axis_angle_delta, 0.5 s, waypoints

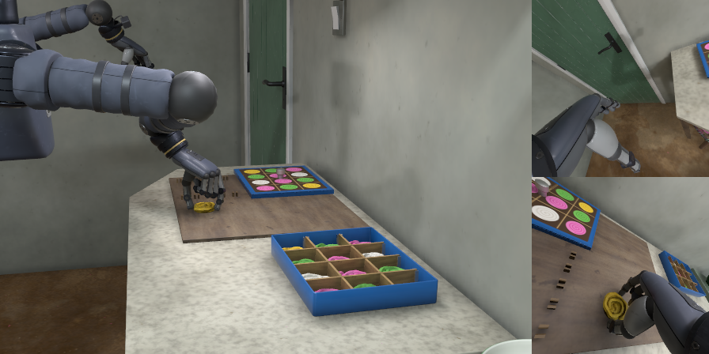R 454 -81 24, 0 0 -100, 87 -49 0, 32, tips 15 14 124, 15 77 125, 6 44 67, -10 40 60, -21 40 54. L 380 480 265, 0 0 -100, -88 -48 0, 96, tips 15 12 123, 21 -106 124, 4 -106 125, -13 -107 122, -28 -104 102. Base. Camera 148 -1454 436, 31 92 -24, 95 -32 0

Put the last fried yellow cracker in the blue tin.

right position: 1.1 -2.9 4.7; rotation: 0.13 -0.36 -0.92 1.1; gripper: 1.7; thumb: 0.1 1.3 -0.1; index: 0.1 -1.1 -0.1; middle: 0.0 0.0 -0.4; ring: 0.0 0.0 -0.3; little: 0.0 0.1 -0.3
left position: 0.0 0.0 0.0
